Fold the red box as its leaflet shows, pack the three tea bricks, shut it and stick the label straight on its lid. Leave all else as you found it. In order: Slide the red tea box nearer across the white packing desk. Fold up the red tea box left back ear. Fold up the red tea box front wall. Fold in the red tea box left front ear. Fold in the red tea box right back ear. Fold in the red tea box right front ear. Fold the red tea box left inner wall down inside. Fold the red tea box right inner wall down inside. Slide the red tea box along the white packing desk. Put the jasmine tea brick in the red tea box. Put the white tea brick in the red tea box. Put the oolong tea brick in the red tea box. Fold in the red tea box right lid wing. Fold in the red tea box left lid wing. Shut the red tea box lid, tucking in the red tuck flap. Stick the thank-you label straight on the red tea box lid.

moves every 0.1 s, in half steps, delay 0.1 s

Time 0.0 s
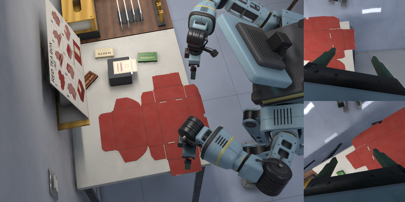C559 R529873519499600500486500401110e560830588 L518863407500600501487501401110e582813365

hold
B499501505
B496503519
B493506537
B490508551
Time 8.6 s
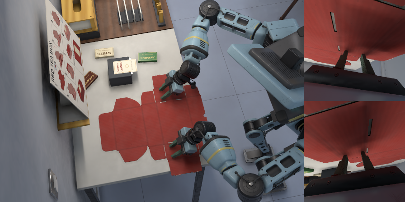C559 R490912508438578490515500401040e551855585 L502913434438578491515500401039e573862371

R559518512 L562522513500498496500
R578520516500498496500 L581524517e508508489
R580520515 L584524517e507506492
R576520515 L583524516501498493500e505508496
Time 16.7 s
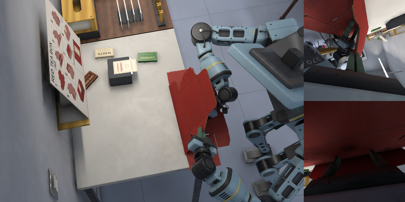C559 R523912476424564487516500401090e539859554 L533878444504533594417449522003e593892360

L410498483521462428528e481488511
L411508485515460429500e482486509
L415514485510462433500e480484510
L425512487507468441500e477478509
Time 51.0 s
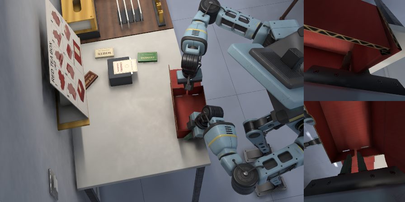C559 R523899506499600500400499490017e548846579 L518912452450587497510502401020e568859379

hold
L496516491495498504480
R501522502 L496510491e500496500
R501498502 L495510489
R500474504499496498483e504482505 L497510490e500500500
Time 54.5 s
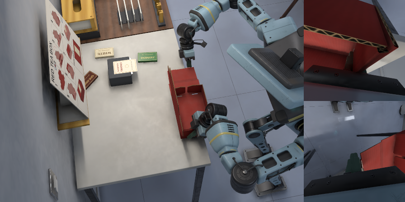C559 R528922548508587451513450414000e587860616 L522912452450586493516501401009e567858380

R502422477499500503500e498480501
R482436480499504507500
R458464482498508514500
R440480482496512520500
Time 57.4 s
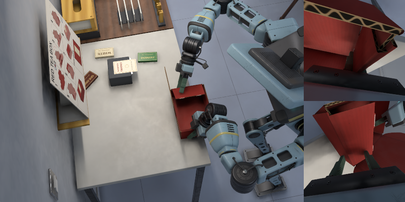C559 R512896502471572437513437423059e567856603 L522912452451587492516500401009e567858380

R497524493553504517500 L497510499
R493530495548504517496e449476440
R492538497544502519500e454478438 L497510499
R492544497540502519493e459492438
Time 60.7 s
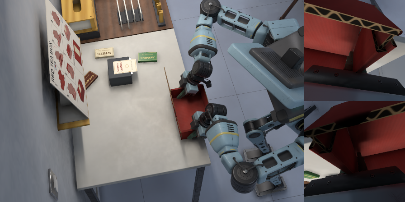C559 R510911505451586491517499401020e551852585 L522912451451587492517500401009e567857380

hold
R494520505503502505514 L496506502
R494514505 L496502502
R500476504
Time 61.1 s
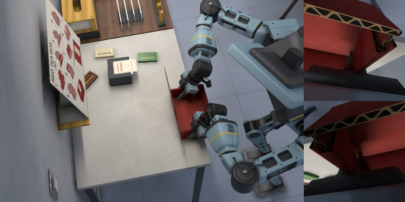C559 R510911505451587490517499401033e551852585 L522912451451587492517500401009e567857380

R506432504501500506500
R509404505e511450510 Le499502498
R513408514501500502540 L498502496
R513438551503504492540
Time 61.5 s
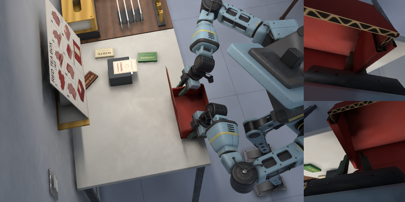C559 R512899505450586490518499402034e553846586 L522912452450586492516500401009e567857380

R513474596502510481533
R515498619501510479500
R519510624501510479500
R522516625501510479500e582520569
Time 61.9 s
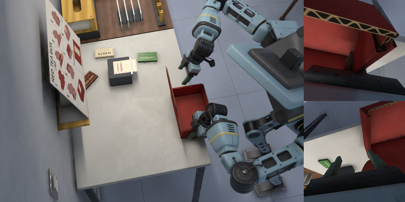C559 R516891523459591494512499401081e564844599 L522912452450586492516501401009e567857380

R522520625504510480500e583518562
R522520625504508480500
R524522624502508481500
R524522624503508483500
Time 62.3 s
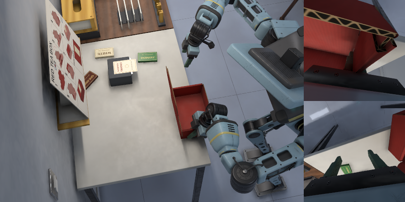C559 R521895551473596497506499400081e582849613 L522912452450586492516501401009e567857380

R521518614503508488500
R512510572503504492500
R504504522
hold
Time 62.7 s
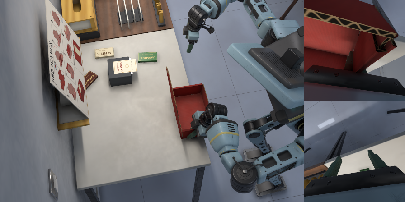C559 R526898574482598499501499400081e597853620 L522912452450586492516501401009e567857380

hold
hold
hold
B504500500
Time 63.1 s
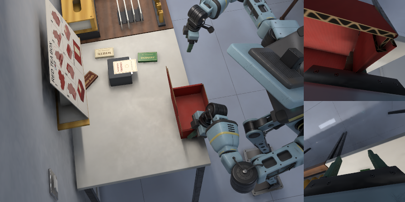C559 R526898574483599500501500400081e597853620 L522912452450586492516501401009e567857380

B514500500
B527500499
B541500499
B551500499
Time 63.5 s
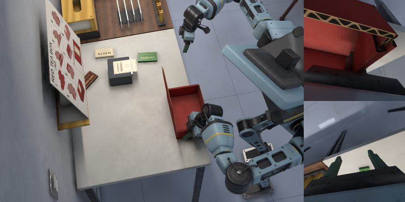C559 R519898572482598500501500400081e591853619 L515912451450586493516500401009e561857379

B557499499
B558499499
B556500499
B550500499
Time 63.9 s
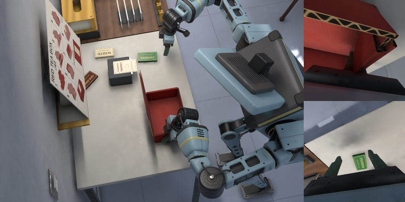C559 R494899569483599500500500400081e568853615 L489912447451587493515500401009e537857376

B540500500
B527500500
B512500500
hold
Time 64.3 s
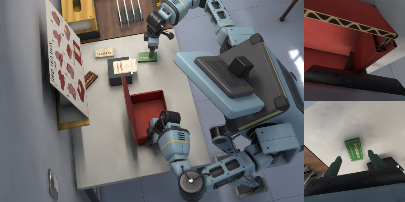C559 R478899566483599500500500400081e550853612 L473912444451587493515501401009e519857373

hold
hold
hold
hold
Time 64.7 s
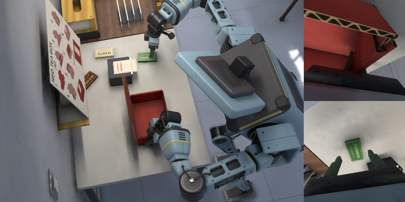C559 R479899566483599500500500400081e550853612 L474912444450586492516501401009e519857373

hold
R484536499500498500500 L504500476500500500504
R468572498 L508500452
R475570499 L510500442
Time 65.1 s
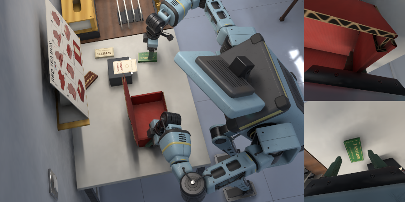C559 R476904566483599500501500400081e549854611 L475912441451587493516501401009e519857371

R488552499500500500493 L510500446
R496528502 L507500468
L501500488
R500500500500500500493
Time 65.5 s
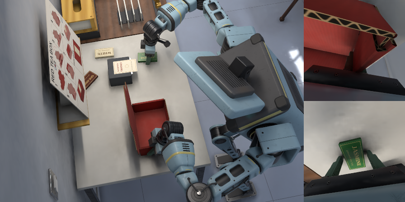C559 R473914566483599500501500400074e545855610 L476912432451587493516501401009e525858362

hold
R500500500500500500493
R500500500
R500500500500500500493
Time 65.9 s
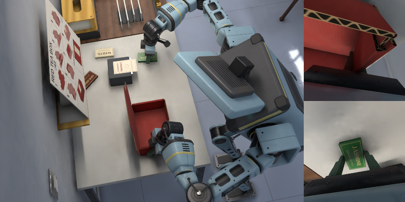C559 R473913566483599500501500400060e546855610 L476912432451587493516501401009e525858361

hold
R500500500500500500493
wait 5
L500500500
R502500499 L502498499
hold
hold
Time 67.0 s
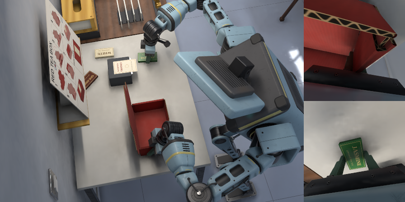C559 R473913566483599500501500400056e546855611 L476912432451587493516501401009e525857361

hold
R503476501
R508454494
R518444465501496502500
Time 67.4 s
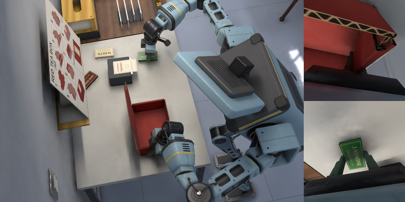C559 R474910566483599500501500400056e546855611 L476911432451587493516501401009e525857361

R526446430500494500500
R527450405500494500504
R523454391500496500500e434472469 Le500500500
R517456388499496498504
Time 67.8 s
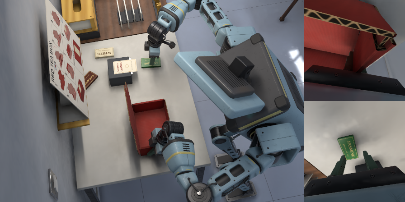C559 R479900552482598500505500400053e541852609 L476911432451587493516501401009e525857361

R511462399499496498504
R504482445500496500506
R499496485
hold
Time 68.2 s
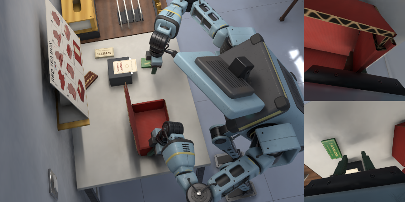C559 R481892532483598499507501400043e527847601 L476911432451587493516501401009e525857361

hold
R500500500
R497512521500500496537
R492534557501502488500
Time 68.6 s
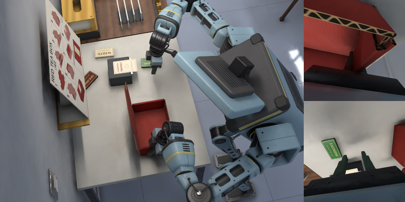C559 R481892533483599499508500400043e527847601 L476911432451587493516501401009e525857361

R487548584501504484500
R485550594500504482500
R488546581501504484500
R492540557501504488500
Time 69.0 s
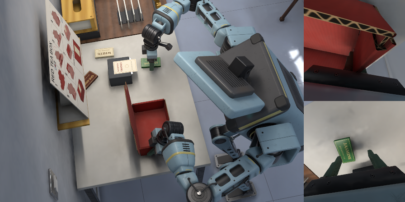C559 R478903551495600500505500400080e534851605 L476911432451587493516501401009e525857361

R496534533501502493500
R498532514
R499532503
R499532498500500500500
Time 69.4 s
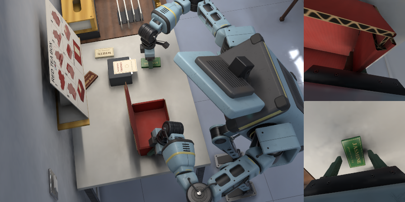C559 R478910557500600500504500400080e537854607 L476911432451587493516501401009e525857361

R500524500500500500493
R500510500
R500502500500500500493
hold
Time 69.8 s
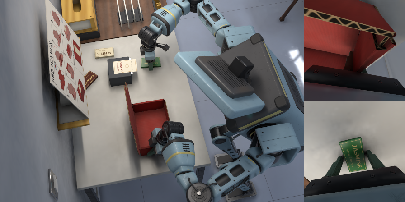C559 R477914557500600500504500400067e536855607 L476911432451587493516501401009e525857361

R500500500500500500493
hold
R500500500500500500493
hold
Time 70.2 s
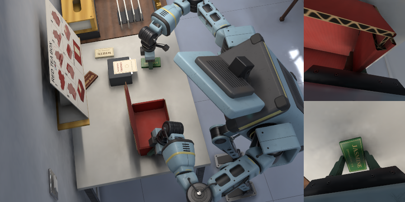C559 R477914557500600500504500400056e536855607 L476911432451587493516501401009e525857361

R500500500500500500493
hold
hold
R500500500500500500504
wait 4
R500476500
R502454495
R508446465500498500500e486482494
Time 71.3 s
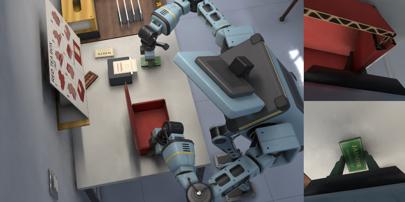C559 R477911557500600500504500400056e537854607 L476911432451587493516501401009e525857361

R513448434500494500500e465478482
R513452412500494500500e448478470
R511456399500494500500e437478457
R507456395500494500500e430474447
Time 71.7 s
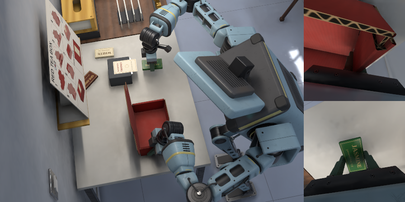C559 R480900542500600500507500400056e530850603 L476911432451587493516501401009e525857361

R506456393499494498500e428470437
R504460392499496498500e432466433
R499462392500496500500
R496466391500494500500
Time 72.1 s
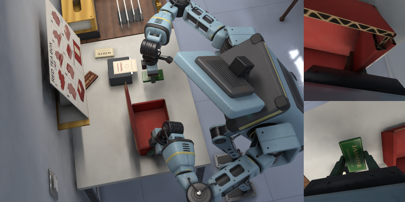C559 R481891518500600500511500401056e514844590 L476912432451587493516501401009e525857361

R496470389498494501500
R496480389498494501500e449478407
R494488390e455480402
R493506388500496500500e460490397
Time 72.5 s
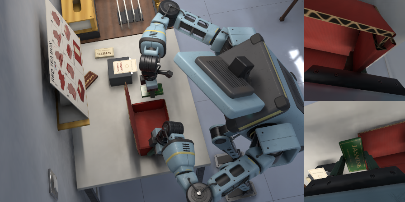C559 R479885493500600500515500401056e501838570 L476911432451587492516500401009e525857361

R494528394e467504403
R495552420e476518427
R496568446
R497580470
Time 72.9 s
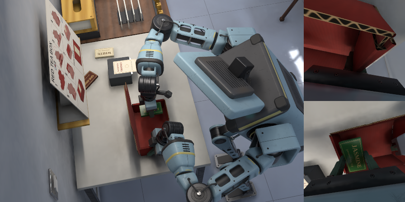C559 R478893473500600501517501401056e494838549 L476911432451587493516501401009e525858361

R500580487
R500568496
R500552500
R500534500
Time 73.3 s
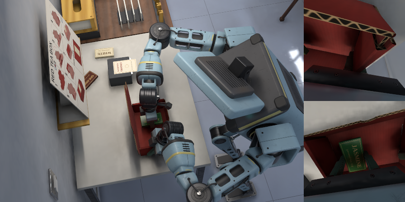C559 R478908470500600500517500401056e491847545 L476911432451587493516501401009e525858361

R500522500
R500510500
hold
hold
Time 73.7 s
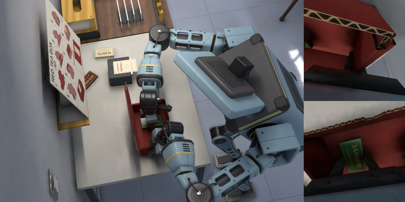C559 R478913470500600500517500401056e491850545 L476911432451587493516501401009e525858361

R501500502500500500516
hold
R500500500
hold
R500484500
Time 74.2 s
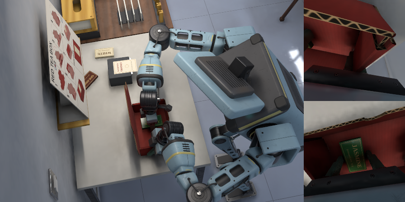C559 R478913470500600500517500401072e491850545 L476911432451587493516501401009e525858361

R500458500
R499436503e504464505
R495426509e506456508
R489424523e510458522
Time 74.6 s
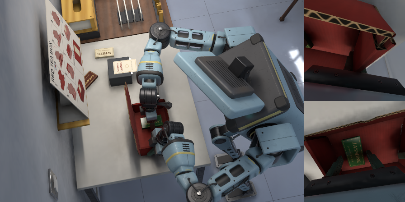C559 R478905470500600500517500401072e492846546 L476911432451587493516501401009e525857361

R484426541
R474428561
R466438581
R457452596499500507500
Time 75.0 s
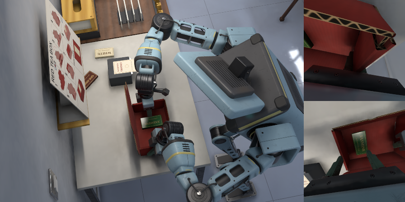C559 R474889479500600500517500401072e495838553 L476911432451587493516501401009e525857361

R452468603499502516500
R447478607497506526500e542496588
R442488610497508535500e551502593
R439496609497506539500e558512592
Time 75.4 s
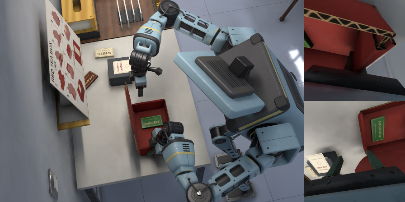C559 R464880501489599499515500401072e502837571 L476911432451587493516501401009e525857361

R440502606495506540500
R440504606494506538500
R440508606494506534500
R442514606496504524500
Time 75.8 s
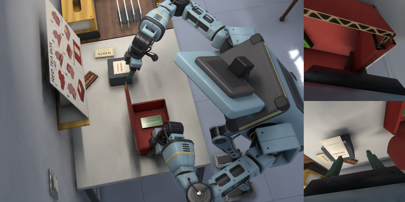C559 R452880522463593497510501401072e516842591 L476911432451587493516501401009e525857361

R444520605
R444526605501502502509e526516521
R444532600e518510514
R442536597e509512509
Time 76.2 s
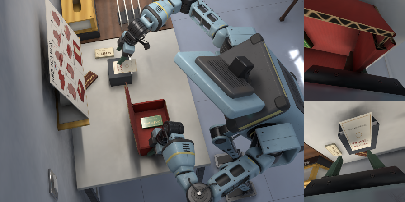C559 R438885549450587496508500400081e525847599 L476911432451587493516501401009e525857361

R440544593e500514500
R443554580
R447564561
R460554537
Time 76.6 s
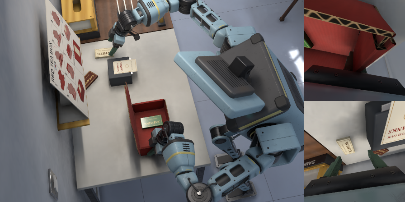C559 R427893568451587496507500400081e525850600 L476911432451587493516501401009e525857361

R482526513
hold
hold
hold
